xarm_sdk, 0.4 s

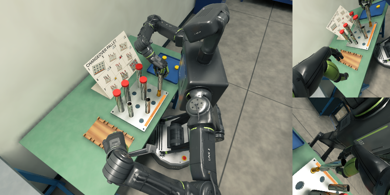R 202 -102 232, -8 25 -97, -97 22 14, 24, tips 15 25 124, 23 64 125, 6 65 126, -10 43 56, -22 42 51. L 353 388 336, 0 0 -100, -42 91 -1, 52, tips 15 -14 124, 24 -80 125, 6 -80 125, -10 -40 66, -22 -39 59. Base. Camera 242 568 977, 4 -55 -83, -100 -7 0
right.set_servo_cartesian([201.6, -101.5, 231.5, 171.9, 12.9, -104.5])
right.set_gripper_position(216)
right.move_thumb(14.7, 25.2, 124.4)
right.move_index(23.3, 64.3, 125.3)
right.move_middle(6.4, 64.9, 125.8)
right.move_ring(-10.1, 43.3, 55.9)
right.move_little(-21.8, 41.6, 50.9)
left.set_servo_cartesian([352.8, 387.9, 336.0, -179.6, 0.1, -155.2])
left.set_gripper_position(457)
left.move_thumb(15.0, -13.5, 124.5)
left.move_index(23.6, -79.9, 125.2)
left.move_middle(6.1, -80.3, 125.0)
left.move_ring(-9.6, -40.4, 66.3)
left.move_little(-21.6, -39.3, 59.5)
base.move(0.0, 0.0, 0.0)

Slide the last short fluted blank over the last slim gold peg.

right.set_servo_cartesian([200.7, -103.8, 209.8, 173.2, 12.2, -104.3])
right.set_gripper_position(84)
right.move_thumb(16.0, 46.3, 118.4)
right.move_index(21.9, 54.7, 122.5)
right.move_middle(5.5, 53.3, 120.7)
right.move_ring(-10.3, 43.5, 55.7)
right.move_little(-21.4, 41.4, 51.4)
left.set_servo_cartesian([352.7, 387.8, 335.9, -179.7, 0.1, -155.2])
left.set_gripper_position(460)
left.move_thumb(15.1, -13.2, 123.7)
left.move_index(23.3, -80.0, 124.7)
left.move_middle(6.7, -80.6, 125.6)
left.move_ring(-9.6, -40.4, 66.4)
left.move_little(-21.5, -39.3, 59.5)
base.move(-0.1, 0.2, 0.0)
